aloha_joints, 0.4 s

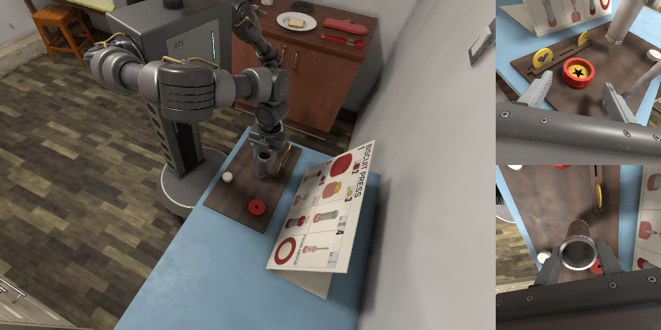R joints 109 5 -110 99 -69 16 -105, 491 -45 140, 0 0 -100, 95 32 0, 50. L joints 1 45 -46 138 1 -42 -147, 404 125 49, 71 -57 -41, -63 -78 0, 77. Torso joints 676. Base. Camera 760 -488 790, -36 47 -81, 75 66 5
[0.021, 0.779, -0.805, 2.413, 0.020, -0.740, -2.565, 0.70, 1.901, 0.092, -1.919, 1.734, -1.204, 0.278, -1.836, 0.45, 0.676, 0.000, 0.000, 0.000]

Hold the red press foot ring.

[0.052, 0.740, -0.815, 2.372, 0.003, -0.741, -2.563, 0.70, 1.952, -0.110, -1.870, 1.636, -1.204, 0.362, -1.989, 0.36, 0.676, 0.000, 0.000, 0.000]
